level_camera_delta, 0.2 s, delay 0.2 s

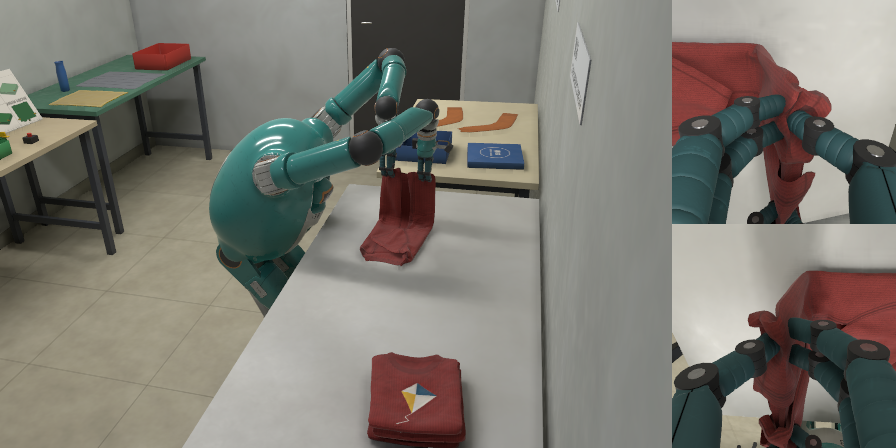R 266 807 1867, 5 98 17, -35 18 -92, 2, tips 0 -11 145, 12 9 146, -12 8 147. L 149 807 1911, 6 99 16, 37 -17 92, 0, tips 0 10 143, 12 -6 145, -12 -5 147. Base. Camera 997, -2 46 89, 100 4 0

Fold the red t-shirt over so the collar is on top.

R484497456507500498498t500526485i500480490m500478489 L482497455506500498501t500479488i500516492m500520488 B500500500
